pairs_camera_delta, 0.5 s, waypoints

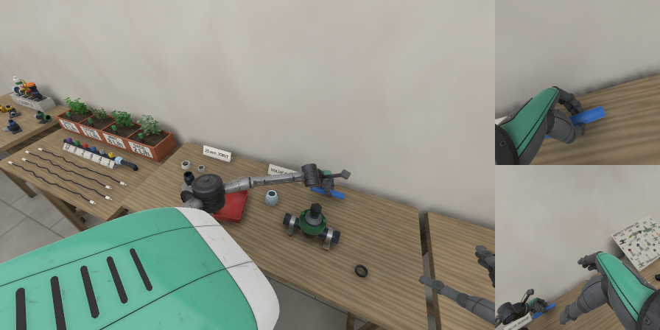R 383 188 413, -18 -35 92, 90 -44 1, 96, tips 15 -12 123, 21 106 124, 4 106 125, -13 107 122, -28 104 102. L 329 106 900, 41 73 54, -30 67 -68, 19, tips 15 -30 124, 24 -64 125, 6 -64 125, -9 -41 57, -21 -40 52. Base. Camera 748, -4 -73 -68

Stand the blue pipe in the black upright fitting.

R: position x=+0 y=+0 z=+0 | L: position x=-123 y=-36 z=+13 rotation rx=+8.4 ry=-10.0 rz=+15.0 grip=-15 thumb thumb_x=+1 thumb_y=-19 thumb_z=-6 index index_x=-1 index_y=+8 index_z=-2 middle middle_x=+0 middle_y=+9 middle_z=-3 ring ring_x=-1 ring_y=-2 ring_z=-1 little little_x=+0 little_y=-1 little_z=-1 | base forward=+0 left=+0 turn_left=+0.0
